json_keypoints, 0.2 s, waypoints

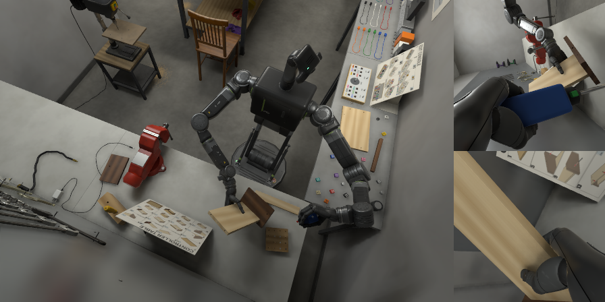R 606 97 197, 26 95 15, 87 -16 -47, 8, tips 14 39 124, 20 64 125, 4 62 125, -12 59 121, -27 59 109. L 548 344 388, 79 -31 -54, 34 94 -4, 4, tips 13 -35 122, 20 -62 123, 4 -47 122, -12 -55 120, -28 -57 109. Base. Camera 799 133 1380, -35 -21 -91, -50 87 -1
{"right": {"points": [575.1, -17.1, 178.5, 594.1, 99.6, 203.7, 618.8, 95.0, 190.3], "thumb": [14.4, 39.5, 123.5], "index": [20.1, 64.2, 124.7], "middle": [3.8, 61.6, 124.5], "ring": [-12.1, 58.7, 120.6], "little": [-27.3, 58.8, 108.9]}, "left": {"points": [453.5, 380.6, 452.8, 552.0, 355.1, 388.0, 543.7, 332.2, 388.9], "thumb": [12.7, -35.3, 122.0], "index": [20.1, -62.3, 123.3], "middle": [3.9, -47.1, 121.6], "ring": [-12.2, -55.3, 120.1], "little": [-27.6, -57.1, 109.2]}, "base": [0.0, 0.0, 0.000]}

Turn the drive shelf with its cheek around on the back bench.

{"right": {"points": [579.9, -28.1, 175.1, 598.9, 89.8, 189.9, 617.4, 86.0, 183.3], "thumb": [13.9, 76.6, 101.6], "index": [19.9, 40.4, 114.8], "middle": [4.7, 47.4, 117.6], "ring": [-11.1, 50.4, 117.5], "little": [-27.3, 58.7, 108.9]}, "left": {"points": [453.2, 380.8, 453.7, 550.8, 353.2, 388.7, 544.0, 334.4, 389.5], "thumb": [14.3, -68.3, 106.0], "index": [20.4, -46.2, 118.6], "middle": [4.3, -43.7, 120.2], "ring": [-11.9, -53.3, 119.6]}}
